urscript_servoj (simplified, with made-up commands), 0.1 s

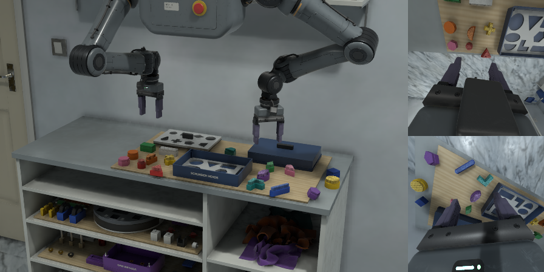R joints 25 60 -87 129 -56 -57 104, 137 -229 200, 0 0 -100, -59 81 0, 77. L joints -52 7 -8 137 20 -84 -17, 145 245 235, 0 0 -100, -12 -99 0, 66. Torso joints 750. Base. Camera -1766 -760 928, 87 36 -34, 38 -92 1
right: servoj([0.4308, 1.0447, -1.5243, 2.2523, -0.9822, -0.9877, 1.8116])
right: rq_move(46)
left: servoj([-0.9051, 0.1206, -0.1342, 2.3836, 0.3472, -1.4687, -0.2884])
left: rq_move(76)
set_torso([0.750])
set_base([0.000, 0.000, 0.0000])

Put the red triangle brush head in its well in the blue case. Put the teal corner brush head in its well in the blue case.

right: servoj([0.4397, 0.9510, -1.6699, 2.1130, -0.7318, -1.0160, 1.3355])
right: rq_move(71)
left: servoj([-0.9342, 0.1233, -0.1226, 2.3909, 0.2371, -1.4482, -0.4948])
